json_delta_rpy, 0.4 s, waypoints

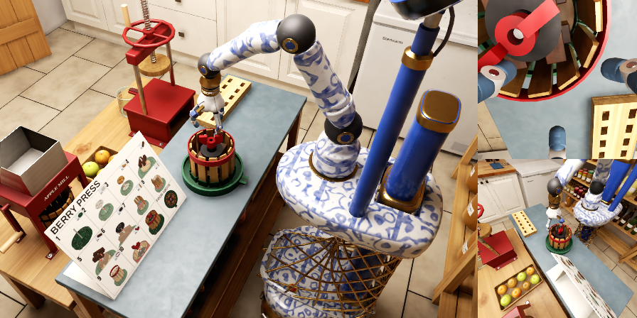R 496 31 191, 2 0 -100, 79 -61 2, 84, tips 0 -48 147, 44 25 147, -44 25 147. Base. Camera -30 946 1164, 28 -61 -74, -90 -43 1

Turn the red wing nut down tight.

{"arm": {"position": {"x": 7.1, "y": 52.1, "z": -1.1}, "rotation": {"roll": -0.2, "pitch": 0.2, "yaw": 9.1}, "grip": 0.60, "thumb": {"thumb_x": 0.0, "thumb_y": -2.7, "thumb_z": 0.0}, "index": {"index_x": 0.3, "index_y": 0.2, "index_z": 0.0}, "middle": {"middle_x": 0.1, "middle_y": -0.2, "middle_z": -0.1}}, "base": {"forward": -0.1, "left": 0.2, "turn_left": 0.0}}
